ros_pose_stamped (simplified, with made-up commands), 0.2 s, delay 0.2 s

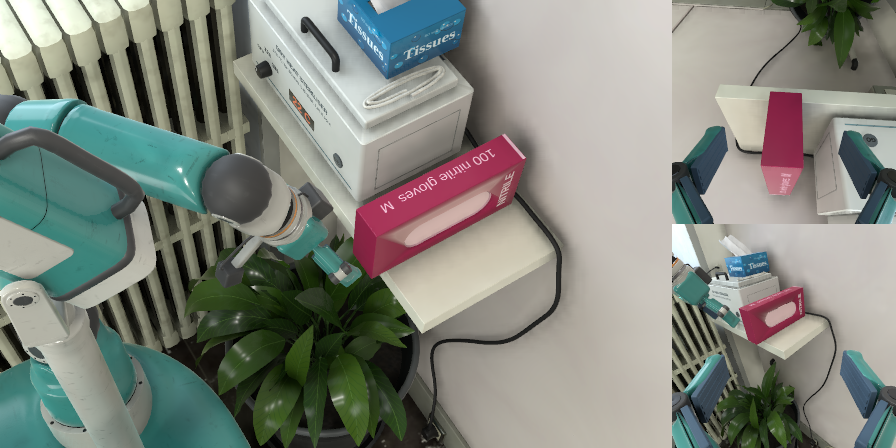R 309 -274 165, 70 71 -7, 70 -71 -10, 96. L 389 28 102, 48 -2 -88, 0 100 -3, 96. Camera 63 -469 1118, 29 44 -85, 85 -52 2
right_pose: {position: {x: 0.3090, y: -0.2743, z: 0.1649}, orientation: {x: -0.688, y: -0.248, z: -0.616, w: 0.292}}
right_gripper: {position: 0.0960}
left_pose: {position: {x: 0.3889, y: 0.0279, z: 0.1017}, orientation: {x: -0.004, y: 0.968, z: -0.014, w: 0.249}}
left_gripper: {position: 0.0960}

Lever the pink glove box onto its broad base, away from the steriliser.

right_pose: {position: {x: 0.3085, y: -0.2740, z: 0.1650}, orientation: {x: -0.688, y: -0.248, z: -0.616, w: 0.292}}
left_pose: {position: {x: 0.3907, y: 0.0222, z: 0.1046}, orientation: {x: 0.009, y: 0.966, z: -0.002, w: 0.258}}
